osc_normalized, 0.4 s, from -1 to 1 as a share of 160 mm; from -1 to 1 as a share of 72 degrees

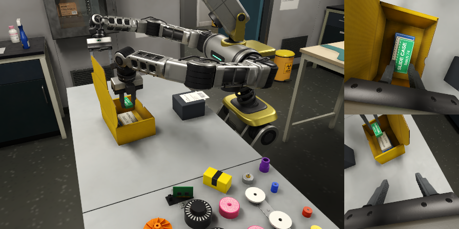R 561 -291 189, 7 58 -81, 99 -12 -1, 68. L 511 15 119, 2 -21 -98, -99 -12 0, 32. Base. Camera 659 970 623, -28 -81 -51, -94 34 -2

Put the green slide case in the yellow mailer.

[0.000, 0.000, 0.000, 0.000, 0.000, 0.000, -0.24, 0.006, -0.015, -0.162, 0.000, 0.000, 0.000, 0.47, 0.000, 0.000, 0.000]
